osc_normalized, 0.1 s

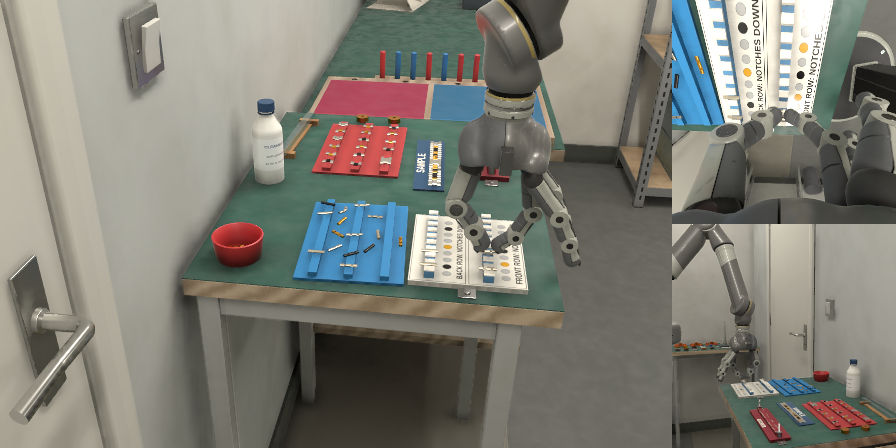R 383 -189 59, 0 0 -100, -98 21 0, 1, tips 0 -14 176, 30 100 174, 0 9 178, -30 100 173. Base. Camera 636 616 536, -4 -87 -49, -100 5 -1

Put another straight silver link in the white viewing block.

[0.001, 0.010, -0.016, 0.000, 0.000, 0.000, 1.00, 0.000, 0.000, 0.000, 0.000, 0.000, 0.000, 0.000, 0.000, 0.000, 0.000, 0.000, 0.000, 0.000, 0.000, 0.000]
